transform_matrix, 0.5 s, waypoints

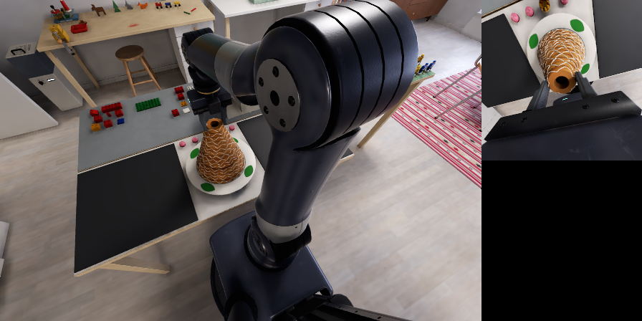R 422 34 263, -1 0 -100, 0 -100 0, 54. Base. Camera 5 126 694, 50 -22 -84, -40 -92 0
matrix: 1.000 0.003 -0.012 0.422 0.003 -1.000 -0.005 0.034 -0.012 0.005 -1.000 0.263; gripper: 0.054
base: 0.000 0.000 0.000

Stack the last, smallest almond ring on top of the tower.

matrix: 1.000 0.004 -0.011 0.422 0.004 -1.000 -0.004 0.034 -0.011 0.004 -1.000 0.263; gripper: 0.065
